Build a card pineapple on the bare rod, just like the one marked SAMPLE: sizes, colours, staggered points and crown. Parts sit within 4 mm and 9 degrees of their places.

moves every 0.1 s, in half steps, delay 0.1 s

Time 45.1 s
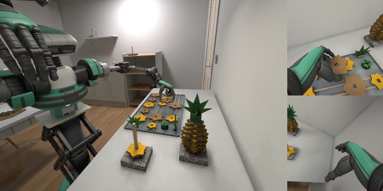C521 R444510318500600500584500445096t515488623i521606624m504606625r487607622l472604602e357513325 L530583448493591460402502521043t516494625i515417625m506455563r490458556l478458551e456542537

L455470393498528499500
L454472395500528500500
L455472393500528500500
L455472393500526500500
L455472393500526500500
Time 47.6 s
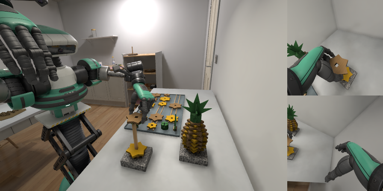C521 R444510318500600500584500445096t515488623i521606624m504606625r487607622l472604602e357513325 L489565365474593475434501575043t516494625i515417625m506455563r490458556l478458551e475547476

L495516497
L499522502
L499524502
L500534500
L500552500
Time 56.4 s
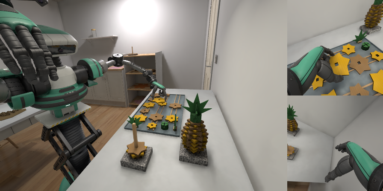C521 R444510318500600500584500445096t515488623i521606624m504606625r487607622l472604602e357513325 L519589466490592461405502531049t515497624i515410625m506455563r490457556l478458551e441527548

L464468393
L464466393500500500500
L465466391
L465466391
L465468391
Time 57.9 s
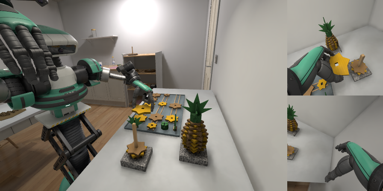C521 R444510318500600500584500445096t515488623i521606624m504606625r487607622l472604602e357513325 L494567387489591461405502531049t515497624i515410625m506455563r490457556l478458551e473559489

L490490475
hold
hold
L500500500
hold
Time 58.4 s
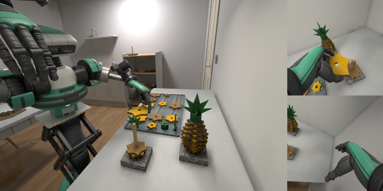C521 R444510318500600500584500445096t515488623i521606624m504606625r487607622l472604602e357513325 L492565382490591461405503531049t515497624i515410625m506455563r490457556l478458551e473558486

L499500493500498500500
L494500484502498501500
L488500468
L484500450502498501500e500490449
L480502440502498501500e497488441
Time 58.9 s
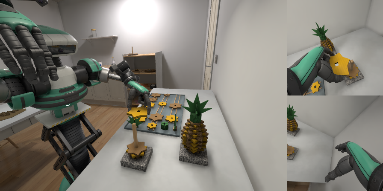C521 R444510318500600500584500445096t515488623i521606624m504606625r487607622l472604602e357513325 L491565377489592461405502530049t515497624i515410625m506455563r490457556l478458551e473558479

L479502441
L483500452503498499500
L489500466
L494502480
L497512492
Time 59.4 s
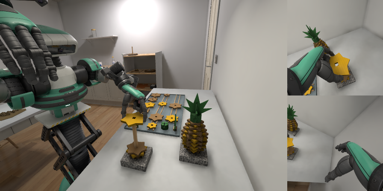C521 R444510318500600500584500445096t515488623i521606624m504606625r487607622l472604602e357513325 L487566365490592463404501529049t515497624i515410625m506455563r490457556l478458551e472556468

L498518499
L499522502
L499528502499500502500
L500540500
L500558500
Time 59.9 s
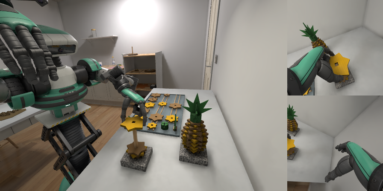C521 R444510318500600500584500445096t515488623i521606624m504606625r487607622l472604602e357513325 L487571365489592463404500529049t515497624i515410625m506455563r490457556l478458551e471559470

L500580500
L500590500e492534518
L500588500e492530518
L500572500
L499552502
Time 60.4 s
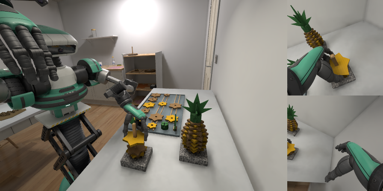C521 R444510318500600500584500445096t515488623i521606624m504606625r487607622l472604602e357513325 L487591365489592463404500529049t515497624i515410625m506455563r490457556l478458551e469567473

L499530502t500494500i500506500
L500514500t500499500i500500501
Lt500501500i500499500
L498500499t500502500i500499500
Lt500502500i500498500
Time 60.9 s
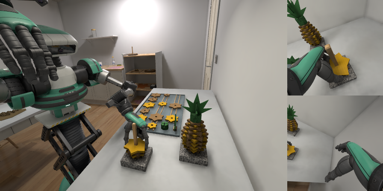C521 R444510318500600500584500445096t515488623i521606624m504606625r487607622l472604602e357513325 L487597365489592463404500529052t515498624i515408626m506455563r490457556l478458551e468569474

Lt500503500i500497500
Lt500506500i500494500m500501504r500502504l500501503
Lt500505500m500502507r500501503
Lm500502507r500502507l501502506
L500498500t500502500i500498500m500500507r500500504l500501503
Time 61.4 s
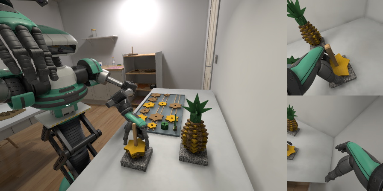C521 R444510318500600500584500445096t515488623i521606624m504606625r487607622l472604602e357513325 L487597365489592463404500529061t515505624i515402625m506456568r490458559l478459553e468569474

L501486503t500502500m500500505r500500504
L503474508500498500500r500500502l500500502
L509476528500494500500r500500502
L518490551500490500500m500500501r500500502
L530500578500486500500r500500502l500500502
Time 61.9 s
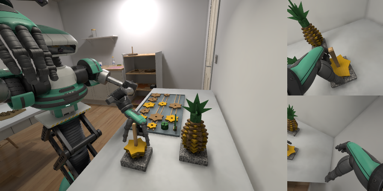C521 R444510318500600500584500445096t515488623i521606624m504606625r487607622l472604602e357513325 L488593368490592463404501526063t515507624i515400625m506457574r490459564l478460558e469568478

L541502596500482500500r500501501e506494582
L548504604500478500500r500501501l501500501e504490590
L555506605500478500500e498488590
L557508604500478500500e492488587
L558504602500478500500e489482585
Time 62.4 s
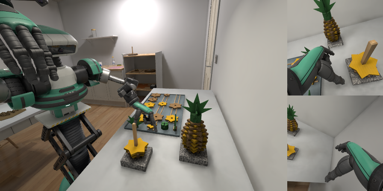C521 R444510318500600500584500445096t515488623i521606624m504606625r487607622l472604602e357513325 L499594392497592461401501510064t515507624i515400625m506457574r490460566l479460559e469566499

L557506604500478500500e485478579
L557506604500476500500e481476577
L559506605500476500500e481472573
L557506604502478501500
L558506602500478500500
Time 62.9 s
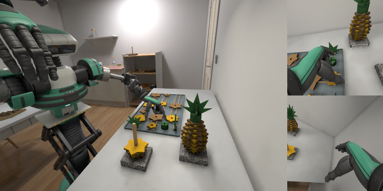C521 R444510318500600500584500445096t515488623i521606624m504606625r487607622l472604602e357513325 L514595418505592461400502490064t515507624i515400625m506457574r490460566l479460559e464560519

L558506602500478500500
L557506604500478500500
L557506604500478500500
L560506603500476500500
L558506602500476500500
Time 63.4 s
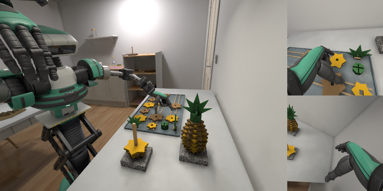C521 R444510318500600500584500445096t515488623i521606624m504606625r487607622l472604602e357513325 L528597444512592462404502472064t515507624i515400625m506457574r490460566l479460559e458552532

L560504603500476500500
L557506604500478500500
L558506602501478498500
L556506601501478498500
L554510596500478500500
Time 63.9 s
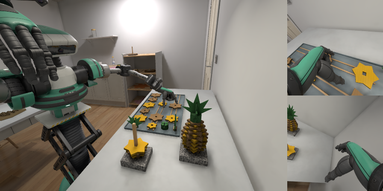C521 R444510318500600500584500445096t515488623i521606624m504606625r487607622l472604602e357513325 L543598470520592465411502454064t515507624i515400625m506457574r490460566l479460559e453545538

L550514587500480500500
L535524563501484498500
L521530536501488498500
L507524514500492500500
L501510503
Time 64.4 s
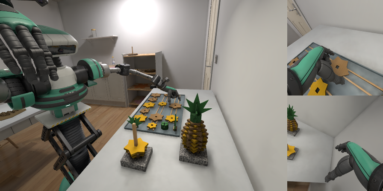C521 R444510318500600500584500445096t515488623i521606624m504606625r487607622l472604602e357513325 L552604487525592468419502442064t515507624i515400625m506457574r490460566l479460559e453546538

hold
hold
hold
L500512500501500498500
L501524498
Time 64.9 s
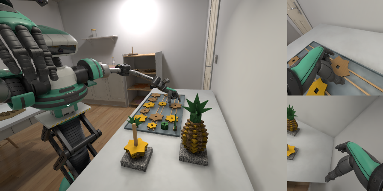C521 R444510318500600500584500445096t515488623i521606624m504606625r487607622l472604602e357513325 L552605487525591469419502441064t515507624i515400625m506457574r490460566l479460559e453546538

L500530500
L500526500t500496500i500503500
L499518502t500494500i500505500
L500510500i500505500
L500502500t500495500i500504500
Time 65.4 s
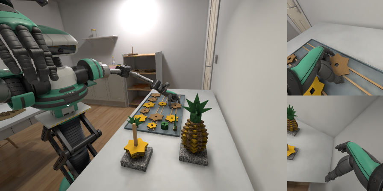C521 R444510318500600500584500445096t515488623i521606624m504606625r487607622l472604602e357513325 L553610487526591469419503441056t515502624i515405626m506457574r490460566l479460559e454548538

Lt500494500i500504500
Lt500494500i500504500
Lt500494500i500504500
Lt500497500
Lt500493501i500507501m500500498r500500498l500500499
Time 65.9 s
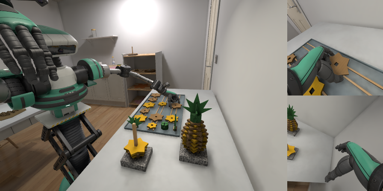C521 R444510318500600500584500445096t515488623i521606624m504606625r487607622l472604602e357513325 L553611487526591469419503441050t515497624i515408625m506457574r490460566l479460559e454548537

L500498500t501489501i501512501m500500497r500500497l500500497
L500494500t501488501m500500497
L497480496500502500500t501488500i501512500m500500497r500500497
L494466489500506500500m500500497r500500497l501499498
L483460466500514500500t500488500m500500497l501499498
L473464441500524500500m500500497r500500497l500499498
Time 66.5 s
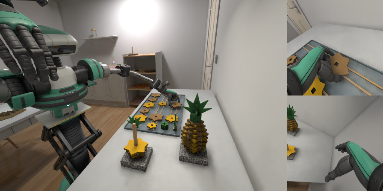C521 R444510318500600500584500445096t515488623i521606624m504606625r487607622l472604602e357513325 L552606485525591468418503443048t515496625i516409625m506457569r490460561l479460555e453546538

L460466420500532500500
L457464409500536500500m500500497r500499497l500500498e504492497
L453462403500538500500
L454460401498540499500t501488500i500512501m500500497r500499498l500499498
L454462401500540500500
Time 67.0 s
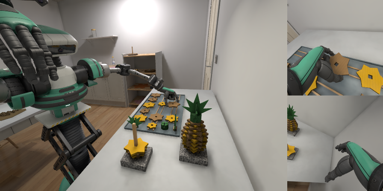C521 R444510318500600500584500445096t515488623i521606624m504606625r487607622l472604602e357513325 L542597464515592463405503469048t515496625i516409625m506457565r490459558l479459553e454546537

L455460402500538500500m500499498r499499499l500499498
L454462401500538500500
L454462401497538501500
L454462401498540499500m500499499r500499499
L455460402498540499500e529518456
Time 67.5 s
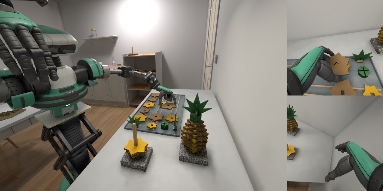C521 R444510318500600500584500445096t515488623i521606624m504606625r487607622l472604602e357513325 L530588439502591460400503501049t515496625i515409626m506456563r490458557l478458551e460551530

L455462402500538500500e532516451
L455460402500538500500
L454462401500538500500
L454462401500538500500
L454462401500538500500
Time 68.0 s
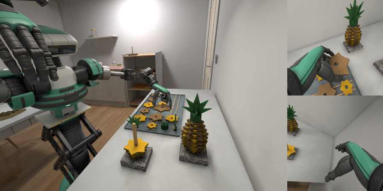C521 R444510318500600500584500445096t515488623i521606624m504606625r487607622l472604602e357513325 L518579414489592462406503534049t515496625i515409626m506455562r490457556l478458550e468555515

L454462401498538499500
L454460401498538499500
L453462403500538500500e522492415
L456462404500536500500
L459466412500534500500
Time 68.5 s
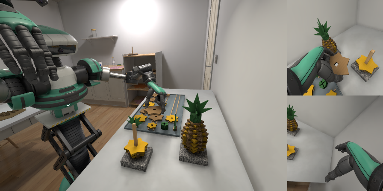C521 R444510318500600500584500445096t515488623i521606624m504606625r487607622l472604602e357513325 L506570389477592467422503563049t515496625i515409626m506455562r490457556l478458550e474555494

L467472429498526499500
L476480451498518499500
L489490477
L496496494500504500500
hold
